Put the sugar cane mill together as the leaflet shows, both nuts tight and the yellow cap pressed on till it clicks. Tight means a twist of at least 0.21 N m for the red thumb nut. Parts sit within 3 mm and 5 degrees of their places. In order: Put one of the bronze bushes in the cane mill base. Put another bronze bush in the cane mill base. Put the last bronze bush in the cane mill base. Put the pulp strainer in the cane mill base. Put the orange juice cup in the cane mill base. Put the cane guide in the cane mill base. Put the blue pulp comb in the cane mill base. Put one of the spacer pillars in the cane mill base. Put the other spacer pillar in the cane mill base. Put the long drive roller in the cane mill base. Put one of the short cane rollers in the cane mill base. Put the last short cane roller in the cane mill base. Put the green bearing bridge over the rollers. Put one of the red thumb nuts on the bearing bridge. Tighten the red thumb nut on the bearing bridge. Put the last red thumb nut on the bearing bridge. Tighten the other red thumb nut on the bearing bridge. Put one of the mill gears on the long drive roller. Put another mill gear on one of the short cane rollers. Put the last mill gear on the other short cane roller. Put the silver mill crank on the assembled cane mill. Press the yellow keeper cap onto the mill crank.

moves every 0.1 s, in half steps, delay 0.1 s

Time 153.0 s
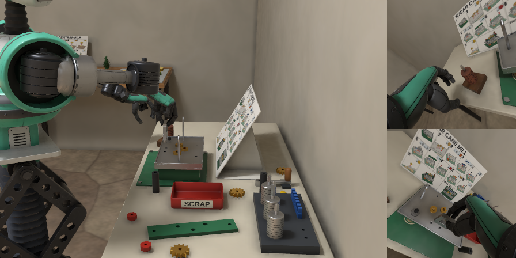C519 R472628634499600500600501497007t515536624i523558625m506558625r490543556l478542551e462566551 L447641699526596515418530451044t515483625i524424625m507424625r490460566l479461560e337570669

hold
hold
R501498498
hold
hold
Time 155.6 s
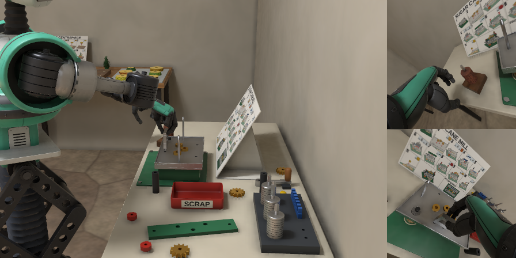C519 R472635634502600503600498495007t515535624i523558625m506557625r490543556l478542551e460574550 L447642699526596515418530451044t515483625i524424625m507424625r490460566l479461560e337570669

hold
hold
R497498500499498502500
R497498500497496500500
R497502500
R501506498
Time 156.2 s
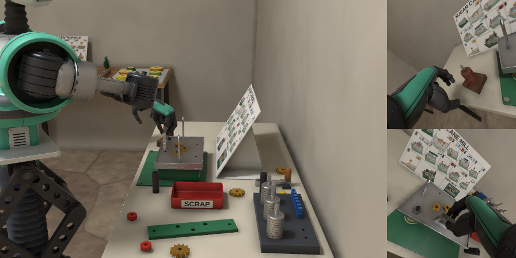C519 R472635634502600502600498497007t515535624i523558625m506558625r490543556l478542551e460574550 L447642699526596515418530451044t515483625i524424625m507424625r490460566l479461560e337570669

R503508497
R503506497
R500504497
R497506500
R499506502
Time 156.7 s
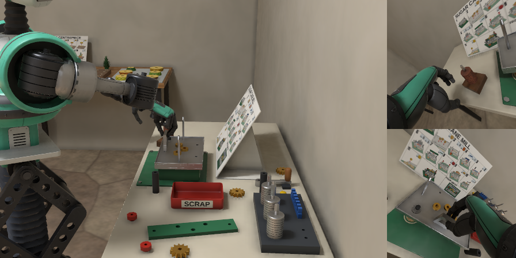C519 R472637634502600502600498497007t515535624i523558625m506558625r490543556l478542551e460575550 L447642699526596515418530451044t515483625i524424625m507424625r490460566l479461560e337570669

R499506502500498500500
hold
R498500499
hold
hold
R500500500t500508498i500496499m500496498
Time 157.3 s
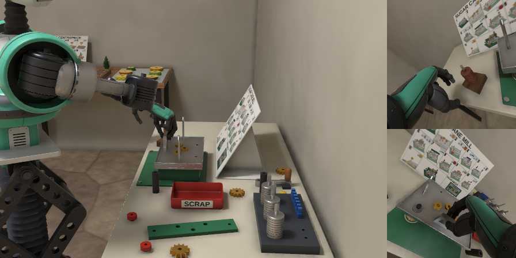C519 R472638634502600502600498498007t515535624i523558625m506557625r490543556l478542551e460575550 L447642699526596515418530451044t515483625i524424625m507424625r490460566l479461560e337570669

Rt499500500i500499500m500499500
Rt500499500i500501500m500501500
Rt500499500i500502500m500502500
Rt500498500i500503500m500503500
Rt500498500i500503500m500503500
Rt500497500i500503500m500503500
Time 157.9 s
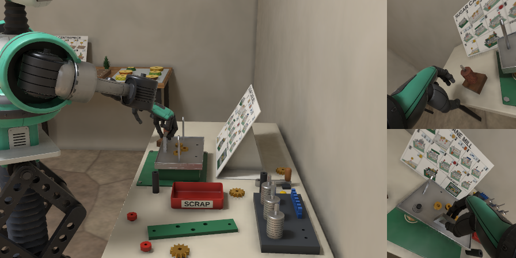C519 R472638634502600502600498498012t515533624i523560625m506560625r490543556l478542551e460575550 L447642699526596515418530451044t515483625i524424625m507424625r490460566l479461560e337570669

Rm500503500r500499504l500499501
Ri500502500l501498505
Rt500499500m500502500r500498507l500498504
Rl501498506
Rr500501503
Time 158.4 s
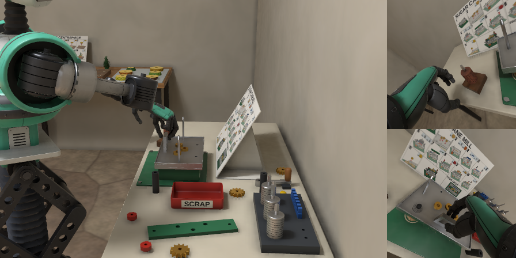C519 R472638634502600502600498498018t515530624i523564625m506564625r490541562l478540555e460575550 L447642699526596515418530451044t515483625i524424625m507424625r490460566l479461560e337570669

Rr500500502l501500504
Rr500500502
R500492500l500500501
R498482499
R498466499r500499501
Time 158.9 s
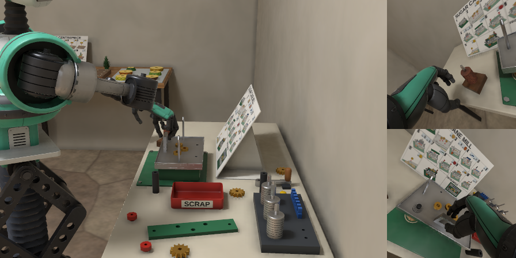C519 R472638634502600502600498498019t515530624i523564625m506564625r490541565l478539559e460575550 L447642699526596515418530451044t515483625i524424625m507424625r490460566l479461560e337570669

R500454500
R500458500
R500476500
hold
hold
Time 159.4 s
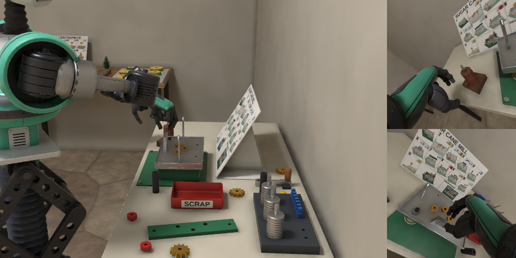C519 R472630634502600502600498498019t515530624i523564625m506564625r490540566l478539559e461572550 L447641699526596515418530451044t515483625i524424625m507424625r490460566l479461560e337570669

hold
hold
R532500467t500497500i500503500m500503500e528494469
R565500437500502500500t500493500i500507500m500506500e549492437
R587498416i500506500e558494416
R586498418e550494417
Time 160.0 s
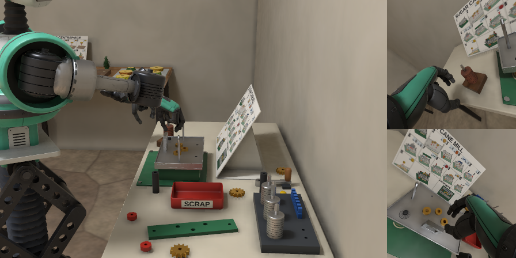C519 R480630626502600502600498497027t514526624i523568625m506568625r490540566l478539559e466571544 L447642699526596514418530451044t515483625i524424625m507424625r490460566l479461560e337570669

R584500419e543494416
R582500419499502502500e536492418
R582498419e530492419
R583498421e525490419
R584498419e519490423
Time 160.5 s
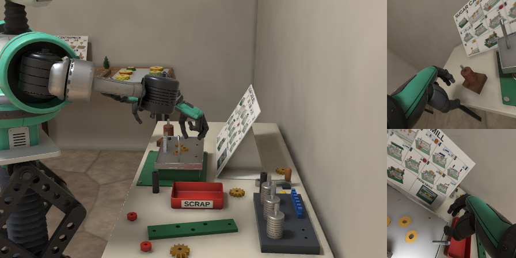C519 R500630606501600501600499496032t514523624i523570625m506570625r490540566l478539559e476570523 L447642699526596514418530451044t515483625i524424625m507424625r490460566l479461560e337570669

R584498419500502500500e512490425
R583500418e509492430
R582500419500502500500e506490433
R582500419e504490439
R583498421500502500500e500490443
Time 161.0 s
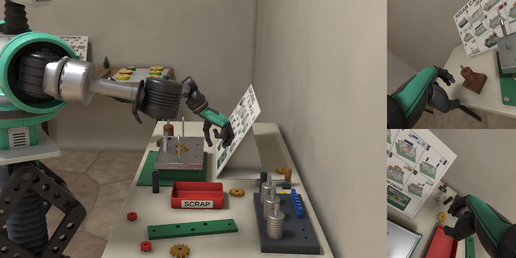C519 R521630586501600501600499495032t514523624i523570625m506570625r490540566l478539559e479567504 L447642699526596515418530451044t515483625i524424625m507424625r490460566l479461560e337570669

R584498419500502500500
R583500418
R582500419500502500500
R583498421500502500500
R583498421e497490472
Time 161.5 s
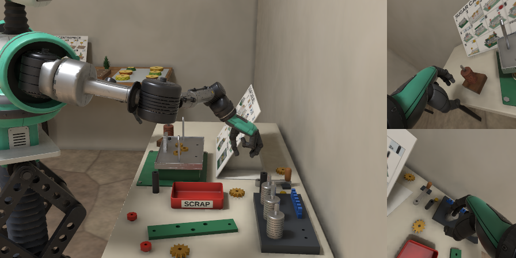C519 R541630565501600501600499494032t514523624i523570625m506570625r490540566l478539559e478566491 L447641699526596515418530451044t515483625i524424625m507424625r490460566l479461560e337570669

R582500419e498490477
R583498421500502500500
R582498419
R582498419
R582500419
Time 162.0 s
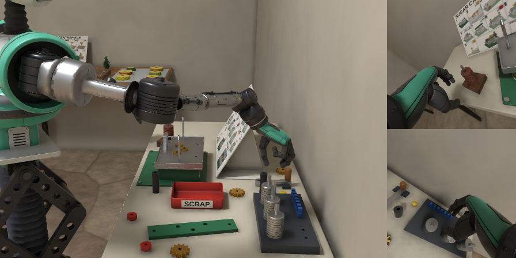C519 R562630545499600500600501493032t514523624i523570625m506570625r490540566l478539559e477564487 L447641699526596515418530451044t515483625i524424625m507424625r490460566l479461560e337570669

R583500421
R578500427498502499500
R549498452
R520498482
hold
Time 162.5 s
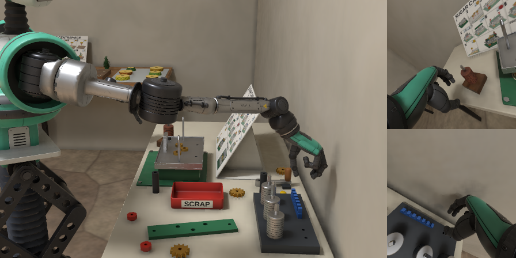C519 R578630528499600500600501492032t514523624i523570625m506570625r490540566l478539559e478566493 L447642699526596515418530451044t515483625i524424625m507424625r490460566l479461560e337570669

R499500502501500498500
hold
R500500500
B502504500
B509514500
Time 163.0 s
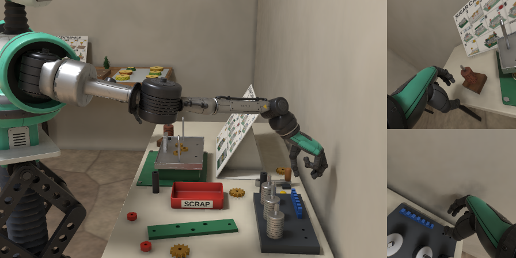C519 R578630528500600500600500492032t514523624i523570625m506570625r490540566l478539559e478566493 L447641699526596515418530451044t515483625i524424625m507424625r490460566l479461560e337570669

B516526500
B520531500
B517528500
B510516500
hold
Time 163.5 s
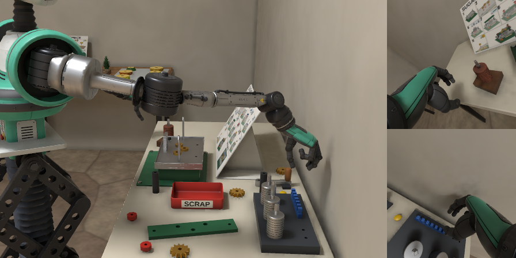C519 R579630546500600499600500492032t514523624i523570625m506570625r490540566l478539559e478566508 L447643716526596514418529450044t515483625i524424625m507424625r490460566l479461560e337570684

hold
hold
hold
hold
hold
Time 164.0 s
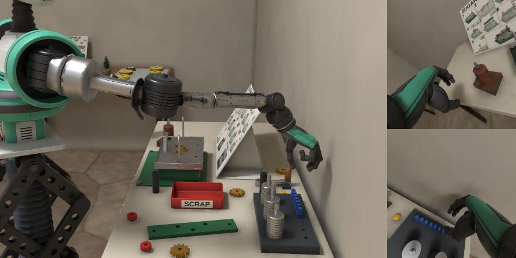C519 R579630542500600500600500492032t514523624i523570625m506570625r490540566l478539559e478566507 L447641712526595515418530451044t515483625i524424625m507424625r490460566l479461560e337570683

hold
hold
hold
hold
R499504504e500510500 L500506503
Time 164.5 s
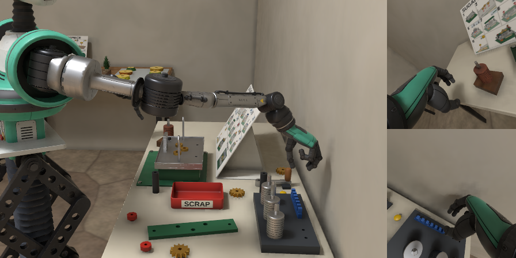C519 R578630542500600500600500492032t514523624i523570625m506570625r490540566l478539559e478566507 L447641713526595515418530451044t515483625i524424625m507424625r490460566l479461560e337570683

R499518504e497536500 L499520502e495532496
R499538502e497564500 L498536499e492558494
R500554497499500502500e497582500 L497554497499500502500e492576491
R503558497e498584499 L501554498e495576493
R501552498e500582497 L502554501e494572495
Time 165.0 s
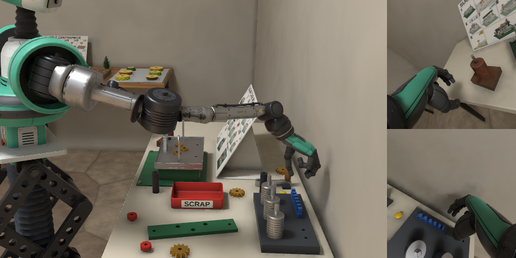C519 R578638543499600500600501492032t514523624i523570625m506570625r490540566l478539559e478577508 L447650713525596514418529451044t515483625i524424625m507424625r490460566l479461560e336579682

R502544501e499576494 L502546501e495566496
R500538500e499576494 L499540502e493564496
R500530500501500498500e499576494 L498530499e490560497
Re497560497 L500514500501500498500e491546495
Le494524495
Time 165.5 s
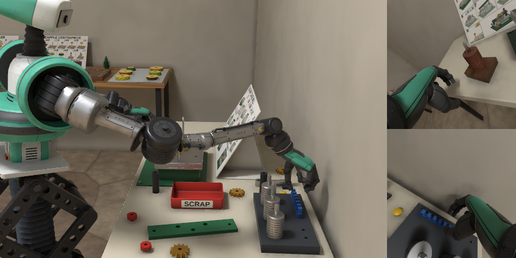C519 R578649543500600500600500492032t514523624i523570625m506570625r490540566l478539559e478596507 L447660713525596514418529451044t515483625i524424625m507424625r490460566l479461560e335596681

R500494500
L498500499
hold
hold
R502518501
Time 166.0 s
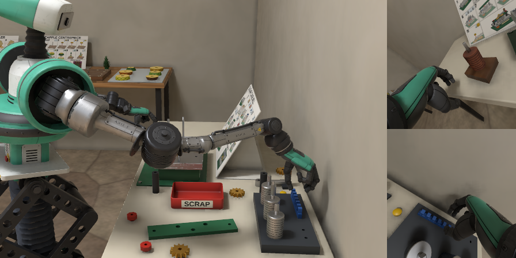C519 R578648543500600500600500492032t514523624i523570625m506570625r490540566l478539559e477600507 L447660713526595515418530451044t515483625i524424625m507424625r490460566l479461560e334599681

R502530501
R500528500
R500512500
R500502500
hold
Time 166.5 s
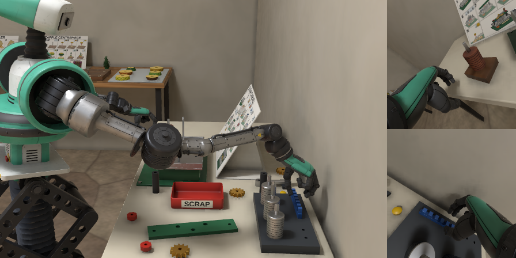C519 R579653543500600500600500492032t514523624i523570625m506570625r490540566l478539559e477601508 L447660713526596515418530451044t515483625i524424625m507424625r490460566l479461560e334599681

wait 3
R498512509500496500500t501501500m500499500
R496524517498494499500t501506499i500498500m500497499r500500499
R496536517t500502500m500498500r500501500
R498536509t500503500m500498500
R499538502t501508498i500496499m500496499r500500498l501500498
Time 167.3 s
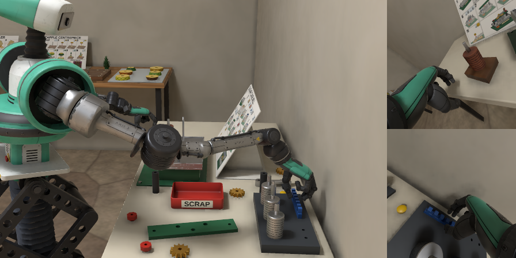C519 R578657546500600499600500495027t515526624i523568625m506568625r490540566l478539559e477602510 L447660713526596515418530451044t515483625i524424625m507424625r490460566l479461560e334599681

R498536499t500501500i500499500m500499500r500499500l501500500
R498524499t500505499i500497499m500497499r500500499l500500499
Rt499495502i500501501m500502501r500500501l500500501
Rl500500501
Rt500496501m500502501r500500501
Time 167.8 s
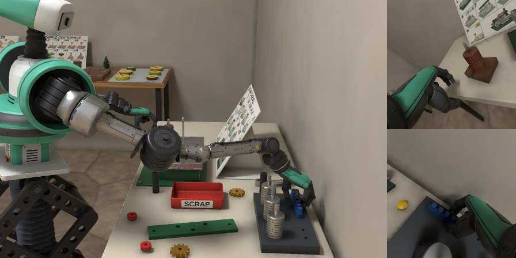C519 R578663546500600500600500495022t515529624i523566625m506566625r490540565l479539559e476604512 L447660713526596515418530451044t515483625i524424625m507424625r490460566l479461560e334599681

hold
Rt500507500i500494500m500495500
Rt500506500
Rt500506500i500494500m500494500
R500500500t500505500i500494500m500495500
Rt500505500i500494500m500495500
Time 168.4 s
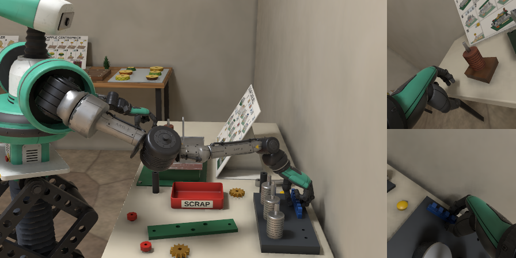C519 R578663546500600499600500495015t515532625i524562626m506563625r490540566l479539559e476604512 L447660713526596515418530451044t515483625i524424625m507424625r490460566l479461560e334599681

Rt500505500i500493500m500494500
Rt500501499i500499499m500497499
Rt501507497i499495498m500497498r500500499
Rt501514495i498492497m500495497r500500497l501500498
Rt502519493i498490496m500493496
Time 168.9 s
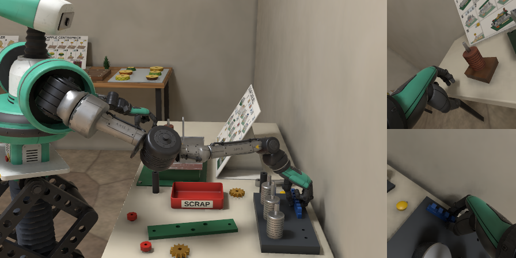C519 R578663546500600499600500495009t515534625i524558626m506558626r490540566l479539559e477604512 L447660713526596515418530451044t515483625i524424625m507424625r490460566l479461560e334599681

Rr500500497l501500497
Rt502517494i498490496r500500497l501500497
hold
Rr500500497l500500498
Rr500500497l500500498
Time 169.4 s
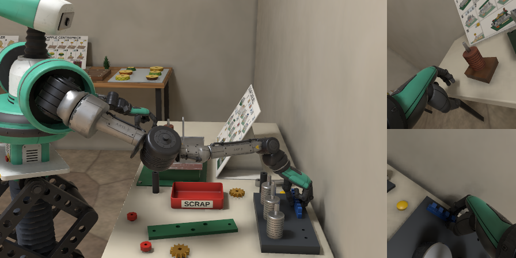C519 R578663546500600499600500495007t515536624i524558626m507558625r490540561l479539555e476604512 L447660713526596515418530451044t515483625i524424625m507424625r490460566l479461560e334599681

hold
Rr500501497l500501498
hold
R499498502
Rr499501499l500501499
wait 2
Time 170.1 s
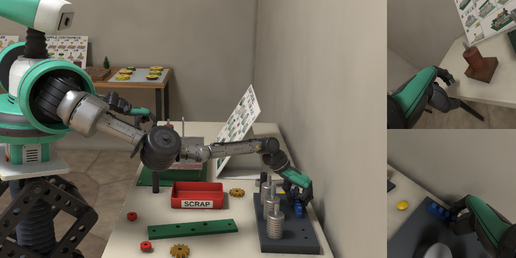C519 R578663546500600499600500495007t515536624i524558626m507558625r490541557l478540552e476604512 L447660713526596515418530451044t515483625i524424625m507424625r490460566l479461560e334599681

R500478500r500502499l500501499
R500456500
R500424500
R498404499
R496390499
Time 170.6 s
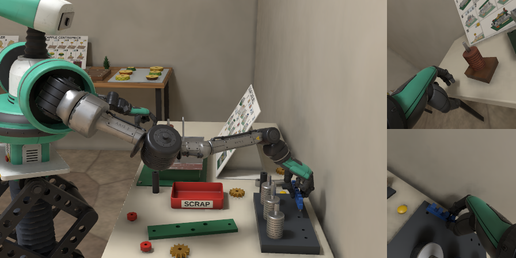C519 R578653546501600499600499495007t515536624i524558626m507558625r490543556l478542551e477602510 L447660713526596515418530451044t515483625i524424625m507424625r490460566l479461560e334599681

R490392500
R476408501
R456428503
R429454504
R408474508
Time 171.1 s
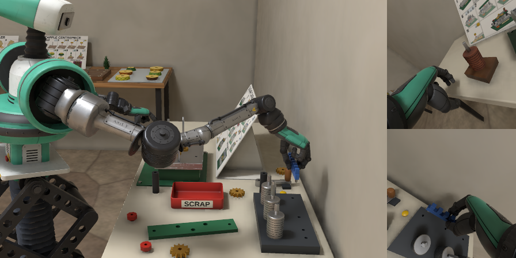C519 R572631547501600499600499494007t515536624i523558626m507558625r490543556l478542551e477597503 L447660713526596515418530451044t515483625i524424625m507424625r490460566l479461560e334599681

R400492519
R402500534e480506458
R415502557
R425502576
R432502592500498503500
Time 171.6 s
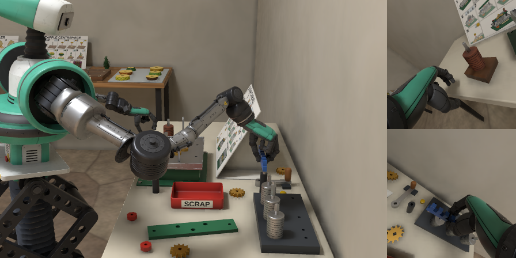C519 R550629555501600500600499494007t515536624i523558626m507558625r490543556l478542551e472600491 L447660713526596515418530451044t515483625i524424625m507424625r490460566l479461560e334599681

R436502597
R437500599
R437500599
R439500600e511512571
R439500600
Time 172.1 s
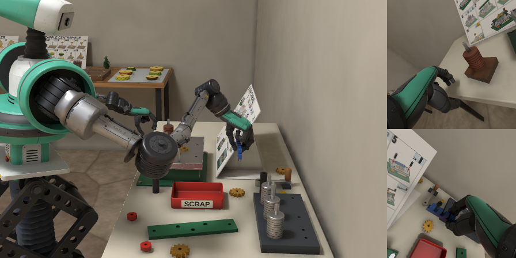C519 R534629579501600500600499495007t515536624i523558626m507558625r490543556l478542551e474605504 L447660713526596515418530451044t515483625i524424625m507424625r490460566l479461560e334599681

R439500600
R437500599500498503500
R440500598
R440498598
R437500599e489496586
